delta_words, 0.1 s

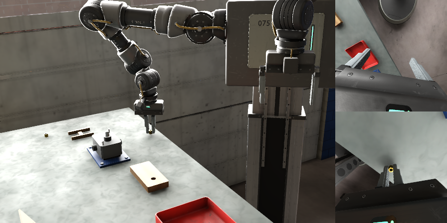R -94 598 1396, -1 100 0, -99 -1 10, 12. L 288 318 907, 0 100 0, 97 0 -22, 110. Base. Camera 619, -2 35 94, 100 4 0

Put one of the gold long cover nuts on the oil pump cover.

R left 12 up 21 near 9 ccw 4 close 12 L right 0 B500500500
